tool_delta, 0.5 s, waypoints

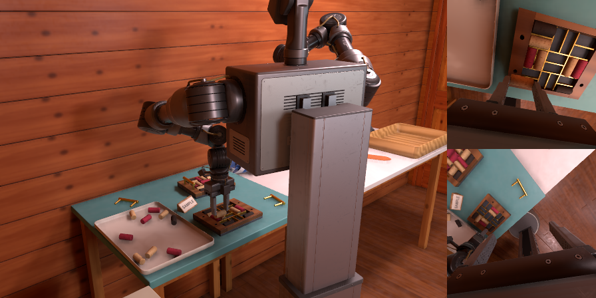R 220 414 1464, 0 100 0, 99 0 17, 110. L -23 682 1323, 0 100 -1, 77 0 63, 47. Base. Camera 766, 0 32 95, 100 1 0

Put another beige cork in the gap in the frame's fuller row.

R500500500 L505528517500500499490 B500500500
